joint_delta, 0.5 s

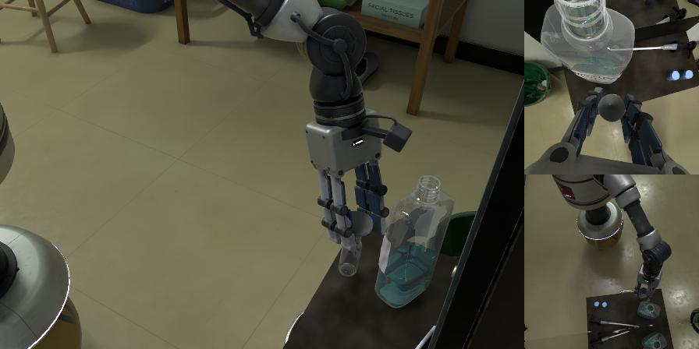R joints -73 86 37 -22 47 67, 303 651 97, 32 12 -94, 34 -94 0, 42. Torso joints 9. Camera 791 397 654, -73 18 -66, 24 97 0

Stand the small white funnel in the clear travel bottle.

R500500506498494503524
